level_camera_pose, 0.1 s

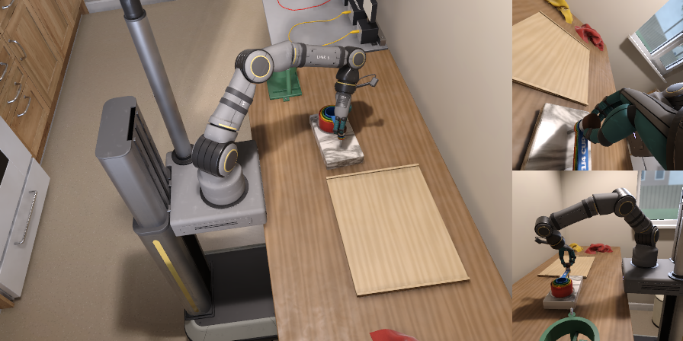R 169 1002 942, 0 100 0, -41 0 -91, 21, tips 12 22 104, 18 56 105, 3 55 105. Base. Camera 1131, -8 78 62, 99 10 0
R542750485500600500459500409021t500500500i500500500m500500500 B500500500

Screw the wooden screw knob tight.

R542751485500600500460500408007t501505499i499496500m500498500
